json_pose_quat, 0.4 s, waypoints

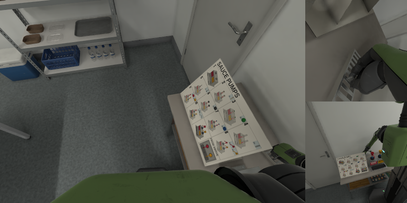R 210 -602 85, -2 -40 -92, 93 32 -16, 0, tips 15 42 123, 24 54 125, 6 55 125, -10 43 56. Base. Camera 117 -4 815, 50 -2 -87, -4 -100 0
{"arm": {"position": [0.210, -0.602, 0.085], "rotation": [0.107, 0.554, 0.807, -0.175], "gripper": 0.000, "thumb": [0.015, 0.042, 0.123], "index": [0.024, 0.054, 0.125], "middle": [0.006, 0.055, 0.125], "ring": [-0.010, 0.043, 0.056]}, "base": [0.000, 0.000, 0.000]}

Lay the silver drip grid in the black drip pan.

{"arm": {"position": [0.201, -0.585, 0.093], "rotation": [0.072, 0.525, 0.818, -0.223], "thumb": [0.021, 0.080, 0.100], "index": [0.019, 0.033, 0.114], "middle": [0.005, 0.035, 0.113], "ring": [-0.010, 0.042, 0.056]}}
